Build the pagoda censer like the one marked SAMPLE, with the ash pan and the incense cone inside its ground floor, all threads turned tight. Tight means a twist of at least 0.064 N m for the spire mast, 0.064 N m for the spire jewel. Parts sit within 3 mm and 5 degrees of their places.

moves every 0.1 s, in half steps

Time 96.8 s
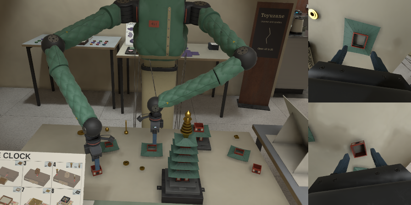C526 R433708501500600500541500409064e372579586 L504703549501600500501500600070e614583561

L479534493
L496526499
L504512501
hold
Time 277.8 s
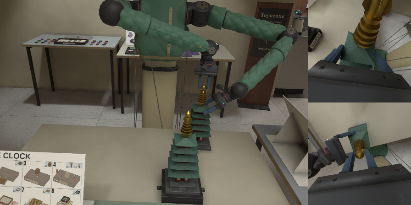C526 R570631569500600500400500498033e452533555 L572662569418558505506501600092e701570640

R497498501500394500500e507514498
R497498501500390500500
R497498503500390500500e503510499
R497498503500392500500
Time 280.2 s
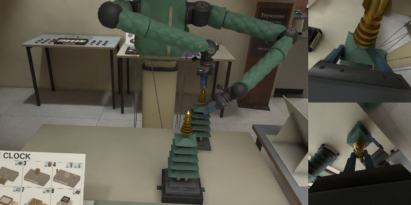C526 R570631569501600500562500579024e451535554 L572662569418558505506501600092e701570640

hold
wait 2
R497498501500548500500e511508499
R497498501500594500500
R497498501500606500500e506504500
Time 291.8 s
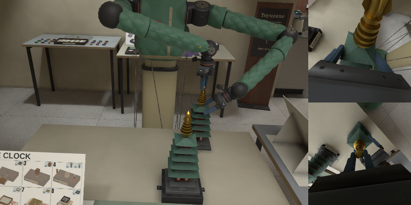C526 R570631569500600501562500578024e451535554 L572662569418558505506500600092e700570640

hold
R497498503499500497494
hold
hold
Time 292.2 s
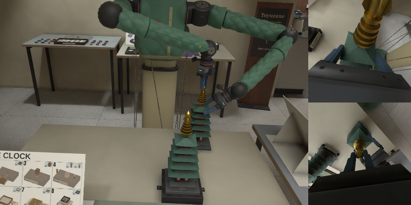C526 R570631569501600500562500578024e451535554 L572662569419558505506501600092e700570640

R499498502
R499498502500508500500
R499498502500546500500e506504500
R497498503500588500500
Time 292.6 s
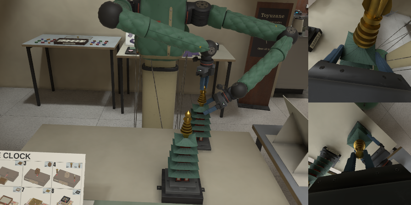C526 R570631569500600500573500568024e451535554 L572662569418558505506500600092e701570640

R497498503500606500500
R497498501500606500500e509508499
R497498501500608500500
R499498502500610500500e511504499
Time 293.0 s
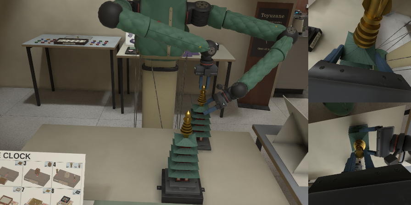C526 R570631569500600500600500493024e451535554 L572662569419558505506500600092e700570640

R497498503500608500500
R497498503500608500500e506504500
R497498501500608500500
R497498501500606500500
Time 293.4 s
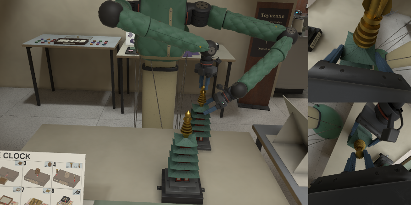C526 R570631569500600500562500421024e451534554 L572662569419558505506501600092e701571640

R497498501500608500500e509508499
R497498503500608500500
R497498503500608500500e513504500
R497498503500610500500
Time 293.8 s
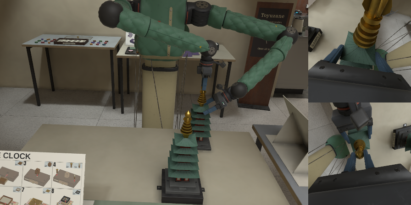C526 R570631569500600500484500401024e451534554 L572662569419558505506501600092e700570640

R497498503500610500500
R497498503500610500500e511508499
R497498503500608500500
R497498503500610500500e513506500
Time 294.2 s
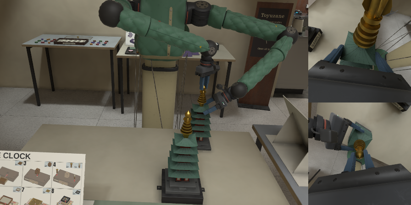C526 R570631569500600500416500446024e452534554 L572662569419558505506501600092e700570640

R497498503500608500500
R497498503500608500500e506504500
R497498503500608500500
R499498504500602500510e511506499
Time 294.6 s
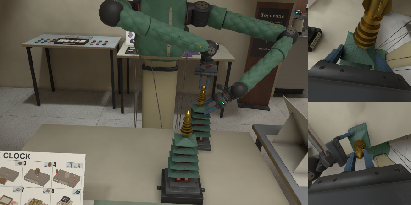C526 R570631569500600500403500526024e452533555 L572662569419558505506501600092e701570640

R499498504500562500508
R497498501500522500500
R497498501
R497496501500492500500
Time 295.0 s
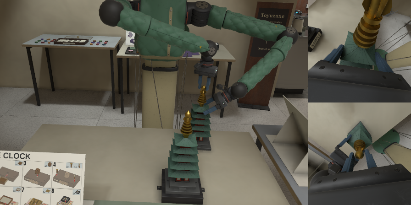C526 R570631569500600500415500552032e452533554 L572662569419558505506501600092e701570640

R499496504500452500500
R499498504500412500500e509512499
R497498501500394500500
R497496501500394500500e504506499
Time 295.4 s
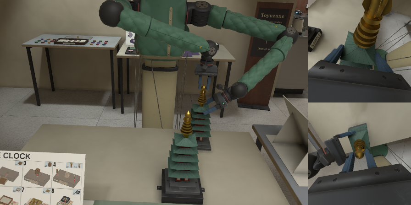C526 R570631569499600500400499498032e452534554 L572662569419558505506501600092e700570640

R497498503500394500500
R499496502500392500500e509512499
R499498502500392500500
R497498501500392500500e504506499
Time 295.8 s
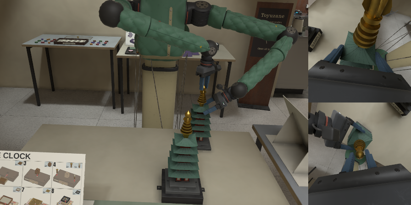C526 R570631569500600500435500424032e452534554 L572662569419558505506501600092e700570640

R497498503500394500500
R497496503500390500500e503508499
R497496503500392500500
R499496502500392500500e509508499
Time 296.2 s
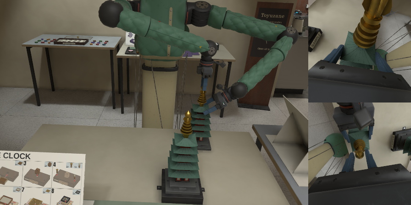C526 R570631569500600500511500401032e451534554 L572662569419558505506501600092e700570640

R499498502500392500500
R497498501498392499500e504508499
R497498503500390500500
R499496504500394500500e503510499
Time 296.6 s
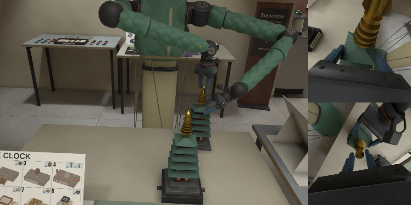C526 R570631569500600500581500442032e451535554 L572662569419558505506501600092e701570640

R497496501501394498500
R497496501500390500500e503510499
R499498504500390500500e511506499
R499498504500390500500
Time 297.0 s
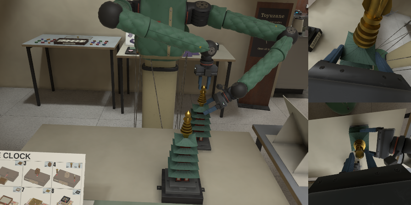C526 R570631569500600500598500520032e451535554 L572662569419558505506501600092e701570640

R497498501500390500500e503510499
R497498501501400498500
R499496504501438498500
R499496504498478499500
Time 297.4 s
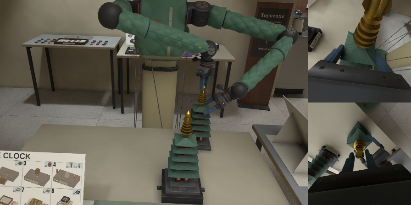C526 R570631569500600501564499577032e450536554 L572662569419558505506501600092e701570640

hold
R497498503500500500487
R497498501
hold
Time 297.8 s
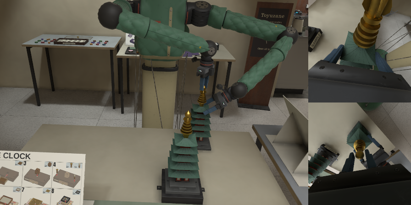C526 R570631569500600500562500579032e451536554 L572662569418558505506501600092e701570640

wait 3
R497496503500500500495
hold
hold
R499496504500548500500e511504499
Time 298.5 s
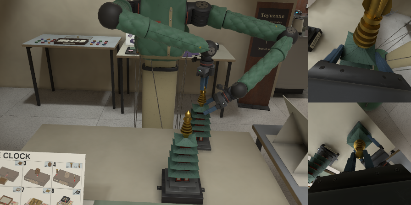C526 R570631569500600500565500576023e451536554 L572662569419558505506501600092e701570640

R499498504500594500500e513502500
R497498501500608500500
R497496501500608500500e504508499
R497496501500610500500
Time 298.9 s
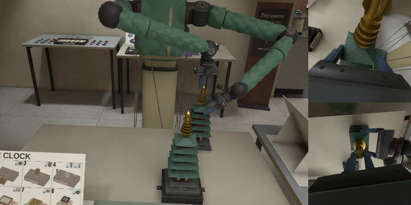C526 R570631569500600500600500503023e451535554 L572662569419558505506500600092e701570640

R497498503500608500500e511506499
R497498503500608500500
R497498503500608500500e506506500
R497496501500608500500
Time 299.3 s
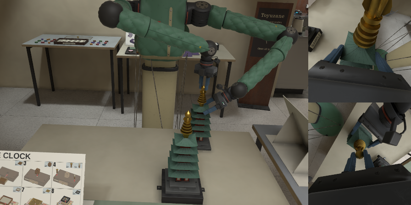C526 R570631569500600500570500428023e451535554 L572662569419558505506501600092e701570640

R499496502500606500500e511508499
R497498501500608500500
R497498503500610500500e511506499
R497496503500608500500
